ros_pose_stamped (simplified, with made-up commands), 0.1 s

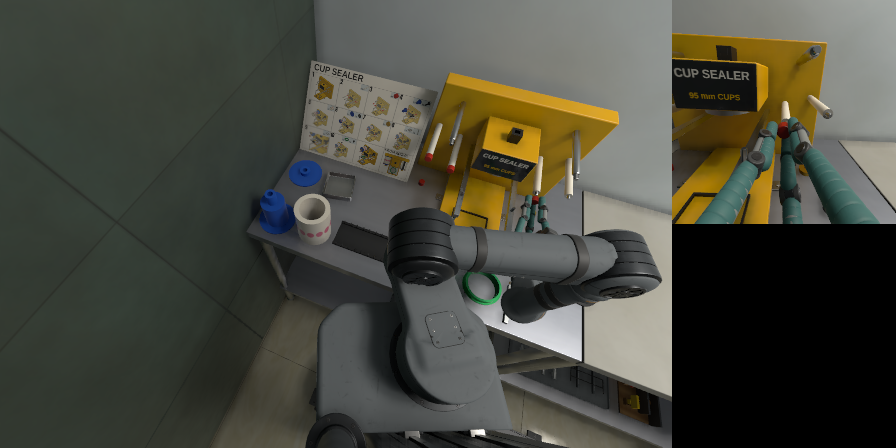R 448 -373 177, 92 -40 0, -28 -64 71, 19. Base. Head -1 60. Camera 7 169 843, 50 -1 -87, -2 -100 0
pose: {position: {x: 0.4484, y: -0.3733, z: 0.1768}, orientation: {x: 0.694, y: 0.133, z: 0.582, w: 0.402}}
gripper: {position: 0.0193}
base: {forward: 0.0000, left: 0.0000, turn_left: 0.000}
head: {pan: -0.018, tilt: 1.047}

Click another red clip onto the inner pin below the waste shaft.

pose: {position: {x: 0.4498, y: -0.3747, z: 0.1763}, orientation: {x: 0.695, y: 0.132, z: 0.581, w: 0.402}}
gripper: {position: 0.0005}
base: {forward: 0.0000, left: -0.0001, turn_left: 0.000}
